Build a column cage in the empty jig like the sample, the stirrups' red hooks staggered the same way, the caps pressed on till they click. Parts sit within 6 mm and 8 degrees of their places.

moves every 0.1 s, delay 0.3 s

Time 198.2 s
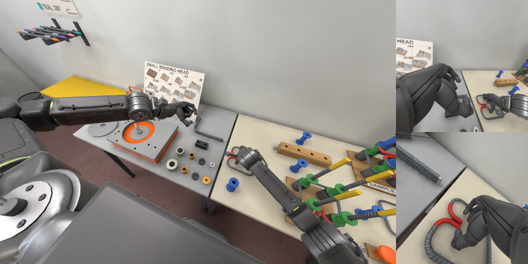C551 R550658336491599505546500589024t513514590i514564592m505537562r492534556l482533550e582612246 L495591343574562475468500405023t514486591i513436592m505464562r492467555l482468550e387553301

R500500498t501500500
Ri500499500
Rt500502500i500496499m500500499r500500499l500500499
Rt501511498i502488496m500500498r500500497l500500498
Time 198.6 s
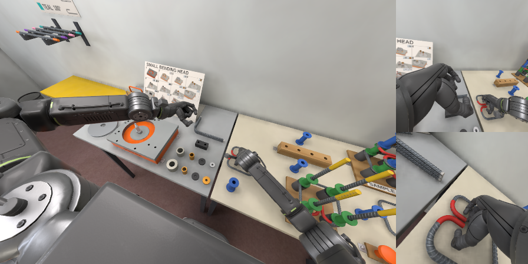C551 R551661336491599505546500589024t513514590i514564591m505537562r492534556l482533550e581613246 L495591343574562475468500405023t514486591i513436592m505464562r492467555l482468550e387553301

Rt502521494i504480491m500500497
Rt504530487i506474484l500500498
Rt503525488i504479487m500500497r500500498l500500498
Rt503525488i503478488r500500498
Rt503525487i504478487m500500497r500500498l501500498
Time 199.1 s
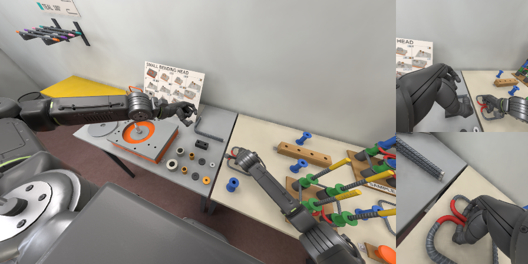C551 R551661336491599505546500589011t514522589i516555588m505537560r492534553l482533548e581613246 L495591343574562475468500405023t514486591i513436592m505464562r492467555l482468550e387553301

R501498499r500500498
R501495499t502524485i504476484m500500498r500500498l500501498
R501488499t503525483i505475482m500500498r500500498l500500498
R500479499t502521486i504477485m500500498r499500498l500500498
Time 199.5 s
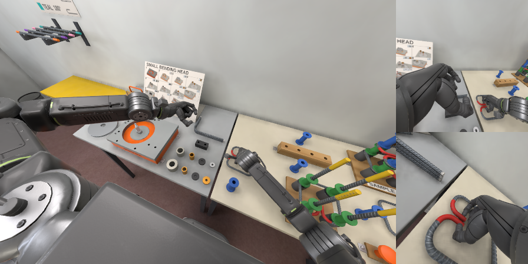C551 R551660336491599505546499589009t515525591i516556590m505537557r492534551l483533546e581613246 L495591343574562475468500405023t514486591i513436592m505464562r492467555l482468550e387553301

R501470498t501516490i503480488m500500498r499500498l500500498
R502462496t500511494i503484491m500500498r500501498
R508458487t500513493i503483490l500501499
R517458475499499500500t501516491i502481487m500501499r500501499e530486489
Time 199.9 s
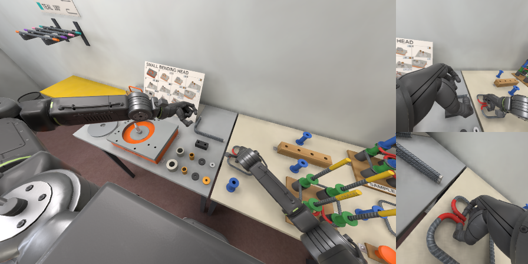C551 R550657335491599505546500589008t515526590i515556591m505537554r492534549l482533544e582612246 L495591343574562475468500405023t514486591i513436592m505464562r492467555l482468550e387553300

R525458464499498499500t502520489i503479485r499501500l500501500e553465488
R530458456t502523486i505477482r499501500e569443489
R530455454499498498500t503525484i505475480e571426491
R529451454r500501500e562420490
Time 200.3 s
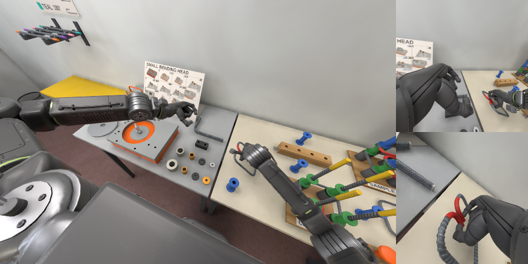C551 R554644331491599505546500589010t515524590i515555591m505538552r492535547l482534542e587610244 L495591342574562475468500405023t514486591i513436592m505464562r492467555l482468550e387552300

R525445458498499498500t503529481i506472478e550418490
R520441463497499498500e540418490
R516436469e529420491
R513433475497498498500i507471476e520424491
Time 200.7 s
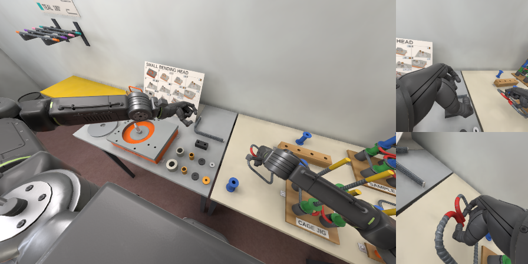C551 R562628317493600505543499590010t516525590i515555591m505538552r491536547l482535543e608590241 L495591343574562475468500405023t514486591i513436592m505464562r492467555l482468550e387552301

R512430480e514428488
R512429484498498498500e508434485
R516430485498498497500e505438478
R522432485498497497500e502445470
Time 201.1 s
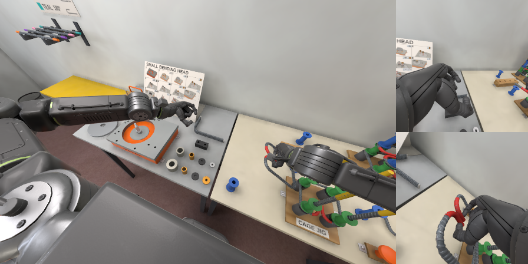C551 R568608307495600503542500591009t515526591i515556592m505538552r491536547l482535543e620564237 L495591343574562475468500405023t514486591i513436592m505464562r492467555l482468550e387553301

R532441482498497497500e501456458
R542453479498497497500e501470448
R552470475498497497500e502490440
R559485471e501512437
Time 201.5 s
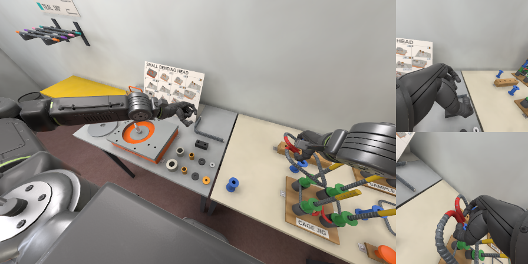C551 R574586302498600501540500592009t515526591i514556592m505538552r491536547l482535543e622543230 L495591343574562475468500405023t514486591i513436592m505464562r492467555l482468550e387552301

R562499469499498498500e499526437
R561509468499499498500
R554513471499499497500
R544512476
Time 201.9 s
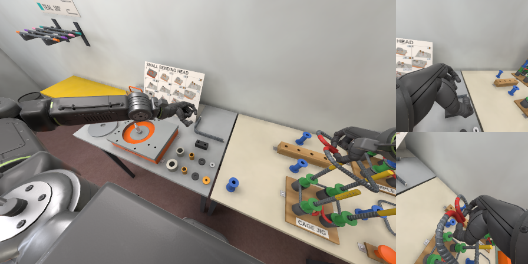C551 R591576294500600499537501593009t515526591i514556592m505538552r491536547l482535543e623538211 L495591343574562475468500405023t514486591i513436592m505464562r492467555l482468550e387552301

R530508483
R516504490
hold
hold
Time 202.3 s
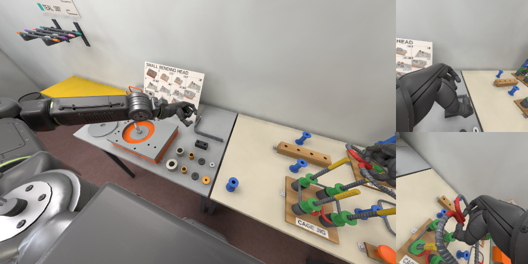C551 R608581285502600499535501594009t516526591i515556592m505538552r491536547l482535543e621548194 L495591343574563475468500405023t514486591i513436592m505464562r492467555l482468550e387553301

Rt501527481
hold
hold
R509503499501502497500
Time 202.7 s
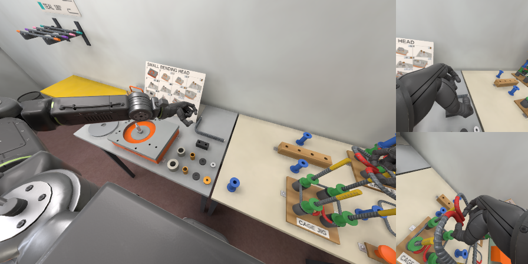C551 R611581284503600499534500594009t517525591i515556591m505538552r491536547l482535543e621550190 L495592343574562475468500405023t514486591i513436592m505464562r492467555l482468550e389553301

R511504499502503493500
R513505499504504489500t502528479i506472480
R514507499506505487500
R514512499505504489500
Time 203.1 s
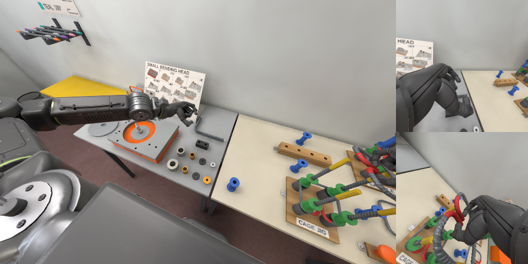C551 R611581284505600499535499594009t518525591i515555590m505538552r491536547l482535543e621550190 L496591343574562475468500405023t514486591i513436592m505464562r492467555l482468550e389553302

R510516499504503492500t500527481i506475483
R502520499t500519489i503483491
R497520499t496494505i498506506m500498510r500498508l501498507
R496515499m500499507r500498505l500498505
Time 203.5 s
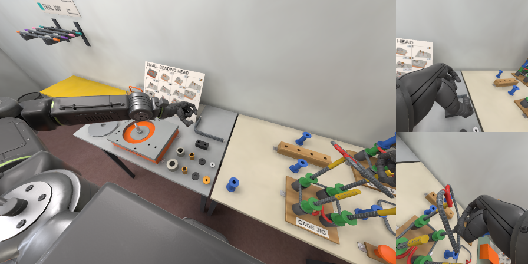C551 R614583284518598504538489592000t518535585i517544585m505538552r491536547l482535543e619551188 L495591343574563475468500405023t514486591i513436592m505464562r492467555l482468550e387553302

R498508499r500499504l500499504
Rm500500502r500500502l500500501
Rm500500503l500500501
hold
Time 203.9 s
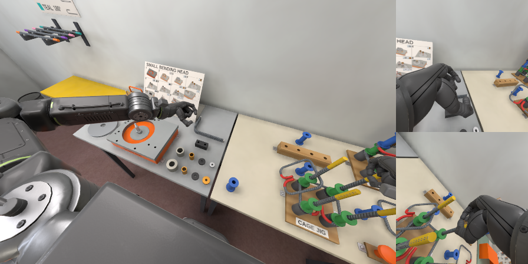C551 R614589284521598505538487591000t515531590i515548591m505536559r492534553l482533548e619552187 L495591343574562475468500405023t514486591i513436592m505464562r492467555l482468550e387553301

Rr500500502l500500501
Rl501500501
L505502497
Rl500500501 L517508493500502500500
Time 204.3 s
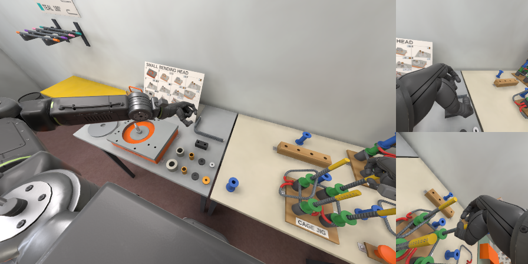C551 R614590284521598505538487591002t514529590i515550591m505537562r492534554l482533549e618552187 L495591343574563475468500405023t514486591i513436592m505464562r492467555l482468550e387553301

Rl500500501 L532515488501503500500
L546522483501505499500
L555527480502505499500
L560529478501506499500
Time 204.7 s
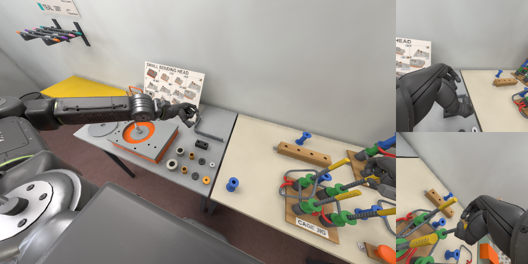C551 R614590284521598505538487591002t514529590i515550592m505537562r492534556l482533550e619552187 L498593342574563474467500406023t514486591i513436592m505464562r492467555l482468550e388553303

L561529477501506499500
L561529477501506499500e554536532
L561529477502505499500e557537527
L561529477502505499500
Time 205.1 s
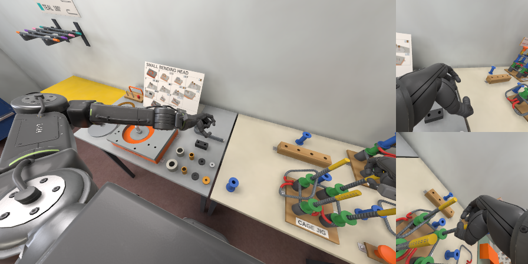C551 R614590284521598505538487591002t514529590i515550592m505537562r492534556l482533550e619552187 L516602335572563470461501408023t514486591i513436592m505464562r492467555l482468550e400559315

L561529477502506499500
L561530477502506499500
L560530478502506500500e562532506
L560530478502505500500e563529501
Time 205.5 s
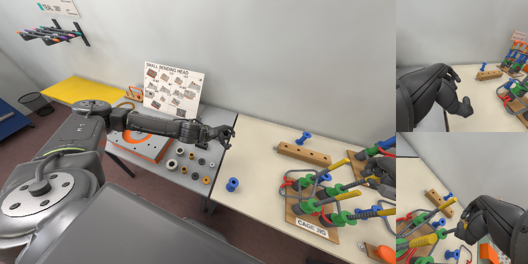C551 R614590283521598505538487591002t514529590i515550592m505537562r492534556l482533550e618552187 L536612328571562467455503411023t514486591i513436592m505464562r492467555l482468550e418571324

L560530478501505500500e563526497
L561530478501506499500e563525492
L560530478502506499500e563523487
L560530478502506500500
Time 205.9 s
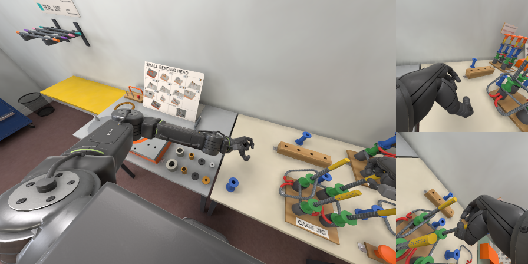C551 R614590283521598505538487591002t514529590i515550592m505537562r492534556l482533550e618552187 L556622320568563463449505414023t514486591i513436592m505464562r492467555l482468550e438582327

L558531477502505500500
L555533476
L548533476501502500500
L538530479501501500500
